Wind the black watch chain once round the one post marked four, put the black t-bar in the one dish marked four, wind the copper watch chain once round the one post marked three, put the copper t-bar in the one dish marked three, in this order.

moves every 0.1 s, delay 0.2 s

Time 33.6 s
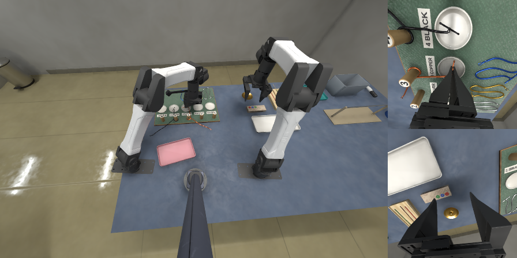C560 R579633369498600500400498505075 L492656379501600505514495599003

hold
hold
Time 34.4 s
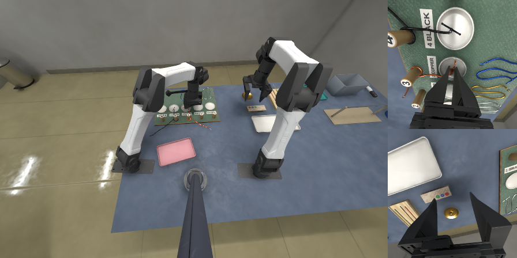C560 R579633369498600500400498505075 L492655378500600503514497599013

L487419480508500494500
L486414476509500493500
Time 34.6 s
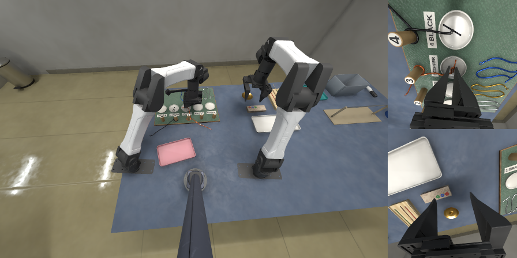C560 R579633369498600500400498505075 L492650378500600504514496599028

L486420476509500493500
L489440479507500495500
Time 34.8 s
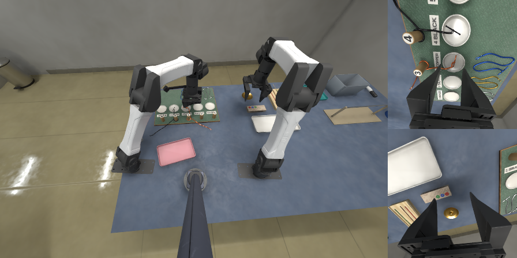C560 R579633369498600500400498505075 L491639377504600509514491599050

L493461483
L496479487501500500500
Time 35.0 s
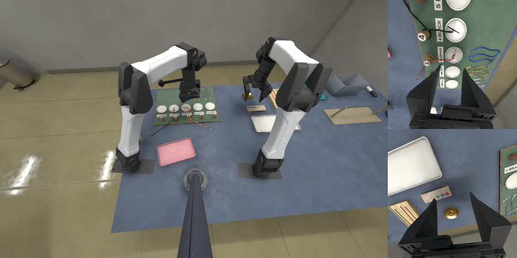C560 R579633369498600500400498505075 L489627375510598515514484598050

L498487491
L499488494501499499500
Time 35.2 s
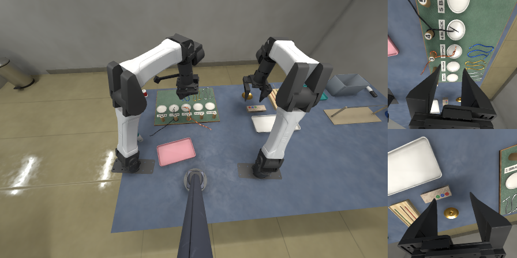C560 R579633369498600500400498505075 L489622373511598516514483597050

hold
hold
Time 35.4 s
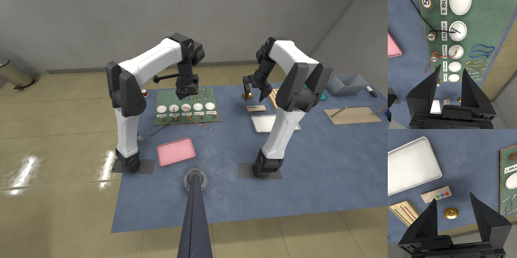C560 R579633369498600500400498505075 L488622372510598515514484598050

hold
hold
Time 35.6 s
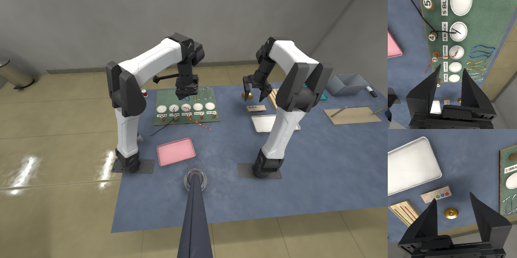C560 R579633369498600500400498505075 L488622372510598515514484598050

hold
hold
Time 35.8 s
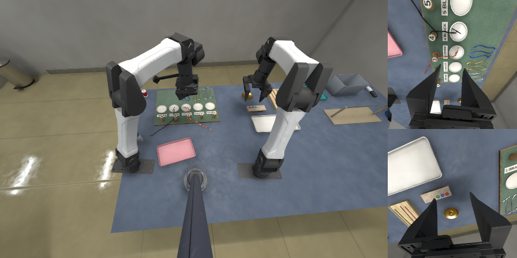C560 R579633369498600500400498505075 L488622372510598515514484598050

hold
hold
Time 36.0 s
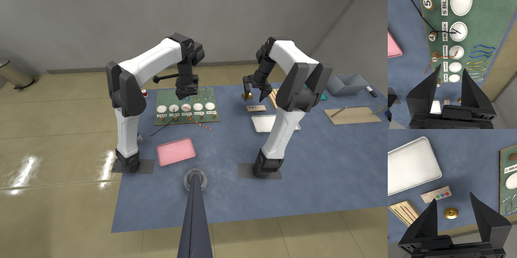C560 R579633369498600500400498505075 L488622372510598515514484598050

hold
hold
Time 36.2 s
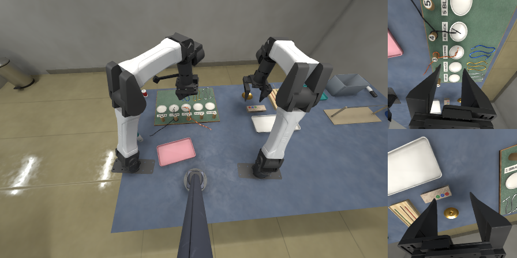C560 R579633369498600500400498505075 L488622372510598515514484598050

done
